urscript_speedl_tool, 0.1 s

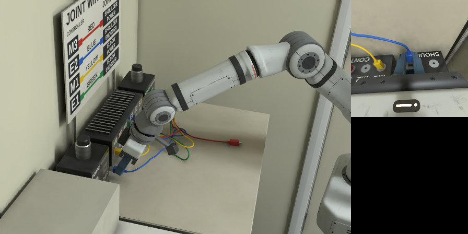R -94 813 1113, -41 91 9, -22 0 -97, 15. Camera 868, 3 50 86, 100 -6 0

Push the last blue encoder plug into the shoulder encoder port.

speedl(in_tool([-0.037, 0.001, 0.016, 0.02, 0.01, 0.03]), a=5)
rq_move(255)
